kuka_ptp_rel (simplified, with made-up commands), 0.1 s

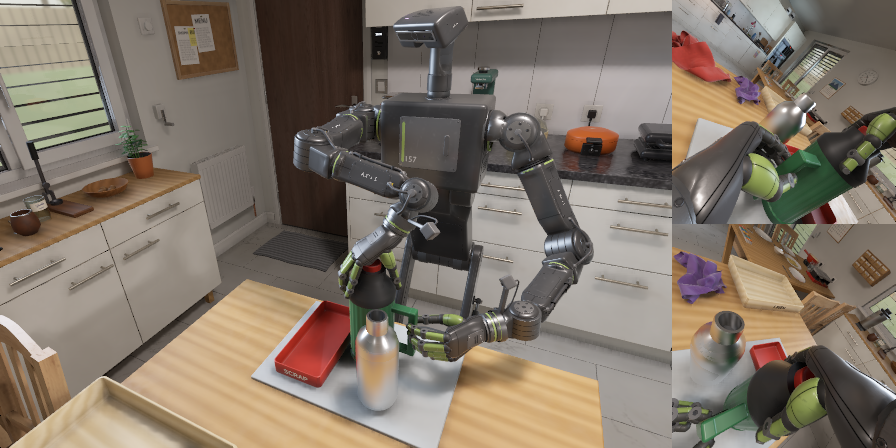R joints 91 2 -100 83 65 -105 130, 502 6 198, -1 0 -100, 64 -77 -1, 96, tips 19 -9 124, 20 104 125, 3 102 125, -13 98 122, -28 98 106. L joints 14 32 -25 84 120 -38 -4, 502 104 130, -5 -99 -13, -100 6 0, 16, tips 15 -30 124, 21 -61 126, 4 -61 125, -12 -61 121, -27 -57 109. Torso joints 464. Base. Camera 1141 280 703, -78 -43 -45, -46 88 -5

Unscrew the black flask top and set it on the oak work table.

R: PTP_REL {A1 1.55, A2 0.96, A3 -1.00, A4 1.79, A5 0.45, A6 2.24, A7 -2.79}
R: GRIP(82.2)
L: PTP_REL {A1 0.11, A2 0.35, A3 -0.13, A4 0.55, A5 -0.14, A6 0.28, A7 0.65}
L: GRIP(1.5)
SET_torso({t1 -3.2})
